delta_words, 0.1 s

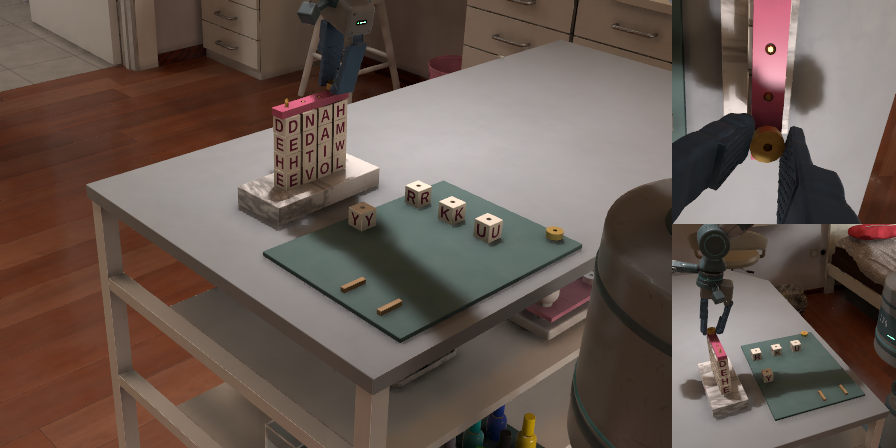R 3 496 1411, -10 98 16, -52 -19 84, 24. Base. Camera 679, 1 47 88, 100 -2 0

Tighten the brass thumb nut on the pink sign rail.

R right 5 down 1 away 3 cw 29 close 10 B500500500
